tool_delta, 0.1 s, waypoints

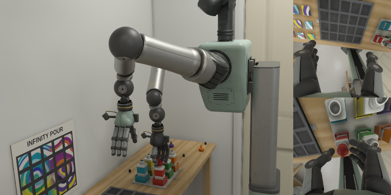R 34 631 1513, 0 100 -1, 50 0 87, 39, tips 0 -29 145, 23 27 146, 0 28 147, -23 27 146. L -96 449 1244, 0 100 0, 37 0 93, 126, tips 0 76 145, 23 -74 147, 0 -74 147, -23 -74 147. Base. Camera 1575, -1 20 98, 100 4 0

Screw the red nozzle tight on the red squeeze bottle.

R499500501499500443501t500500500i500500500m500500500r500500500 L500500501 B500500500
